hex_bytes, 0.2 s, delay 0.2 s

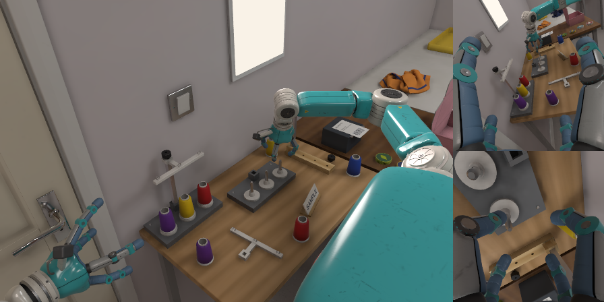R 135 703 991, -5 95 30, 39 -26 88, 69, tips 0 -41 123, 42 0 123, 0 41 124, -41 0 123. L -235 496 442, 57 11 82, 79 -33 -51, 126, tips 0 73 123, 73 0 123, 0 -73 123, -73 0 123. Base. Camera 821, -3 58 82, 100 5 0

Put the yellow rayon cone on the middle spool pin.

8648958606B98B88E3739800800800800800800800800800800800800800800800800800800000800800800800800800800800800800800800800800800
